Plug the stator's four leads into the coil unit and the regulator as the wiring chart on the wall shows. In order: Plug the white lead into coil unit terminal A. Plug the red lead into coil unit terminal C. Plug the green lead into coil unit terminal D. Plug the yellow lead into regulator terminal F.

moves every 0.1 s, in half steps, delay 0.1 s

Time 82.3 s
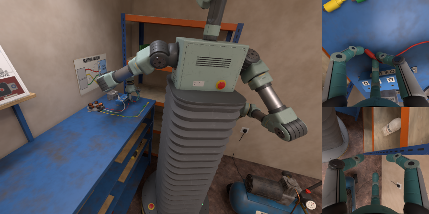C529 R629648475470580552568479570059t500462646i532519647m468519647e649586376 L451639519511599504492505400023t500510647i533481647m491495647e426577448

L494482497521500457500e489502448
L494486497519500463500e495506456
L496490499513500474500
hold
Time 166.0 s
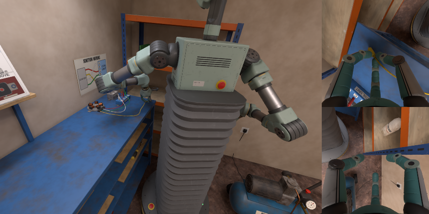C529 R629648475470580552568479570059t500462646i532519647m468519647e649586376 L483636517513591540568521430009t500510647i515491646m491495647e426578445

L448394523474532519500i496503500
L429398537472534521500t500495498i495503497m506503497
L411412551472534521500t500487494i486508491m516509490
L398432564475532520500t500483490i482511486m521512485
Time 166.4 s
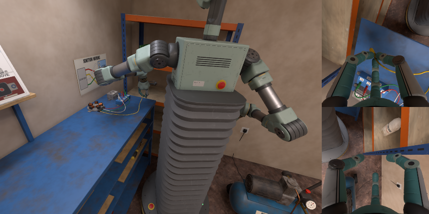C529 R629648475470580552568479570059t500462646i532519647m468519647e649586376 L476623520509596528556519419004t500510646i510494646m492495646e422568453

L389448571476530519500t500488493i488507492m516510489
L386460577478528518500t500493496i495503498m511507494
L383464580479526516500t500496498i499500500m507504496e523478563
L382468578479526516500
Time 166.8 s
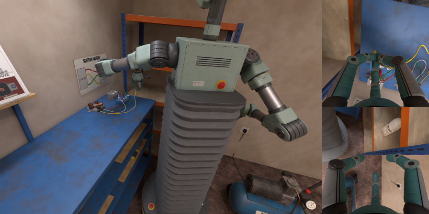C529 R629648475470580552568479570059t500462646i532519647m468519647e649586376 L460615530503599515540512409000t500508646i506497643m493495646e422560461

L379470573479526516500m507504496
L374478554478528518500
L367486533479528519500
L363496511479530519500i499500500
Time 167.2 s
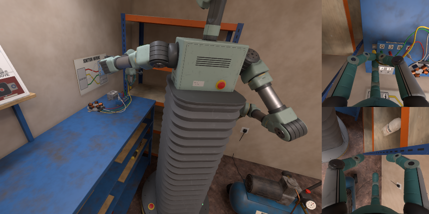C529 R629648475470580552568479570059t500462646i532519647m468519647e649586376 L442611541496600504527505404000t500508646i506497643m493495646e427557471

L358504495479528519500t500496498m506504497
L361512490479528519500
L367520490481526518500i500500501
L391528496483522515500t500497498m505503497
